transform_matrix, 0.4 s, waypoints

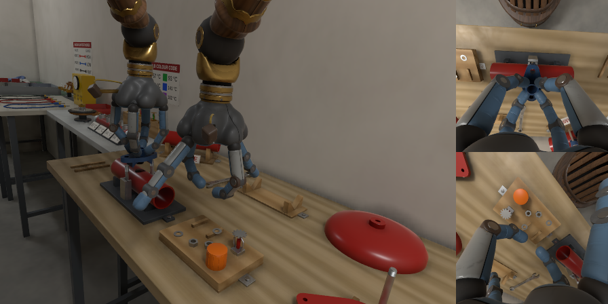R 539 -220 1002, 0 0 -100, 0 100 0, 30, tips 0 -25 163, 146 0 158, 0 25 163, -140 0 163. L 529 45 1024, 0 0 -100, -74 67 0, 22, tips 0 21 178, 21 0 178, 0 -21 177, -21 0 177. Base. Camera 199 -593 1238, 69 67 -29, 71 -69 9
right matrix: -1.000 0.000 0.002 0.539 0.000 1.000 -0.001 -0.220 -0.002 -0.001 -1.000 1.002; gripper: 0.030; thumb: 0.000 -0.025 0.163; index: 0.146 0.000 0.158; middle: 0.000 0.025 0.163; ring: -0.140 0.000 0.163
left matrix: -0.671 -0.742 -0.002 0.529 -0.742 0.671 0.002 0.045 0.000 0.003 -1.000 1.024; gripper: 0.022; thumb: 0.000 0.021 0.178; index: 0.021 0.000 0.178; middle: 0.000 -0.021 0.177; ring: -0.021 0.000 0.177
base: 0.000 0.000 0.000

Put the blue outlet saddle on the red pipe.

right middle: 0.000 0.025 0.162; ring: -0.146 0.000 0.157
left matrix: -0.671 -0.741 0.003 0.531 -0.741 0.671 0.004 0.045 -0.005 0.000 -1.000 1.018; gripper: 0.007; thumb: 0.000 0.009 0.171; index: 0.001 0.000 0.166; middle: 0.002 -0.002 0.166; ring: -0.001 0.000 0.166
